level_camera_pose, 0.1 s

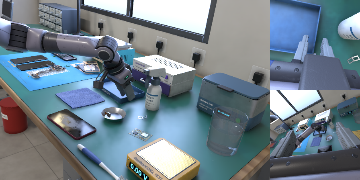R -142 -47 312, 42 18 89, 80 39 -45, 94. L 8 383 816, 37 87 33, 65 2 -76, 32. Camera 416, 4 41 91, 100 -9 0
R465488328542518589580539455094 L502596454537587533565502424032

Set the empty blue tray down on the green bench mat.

R464488328 L499586451536587533565502424072
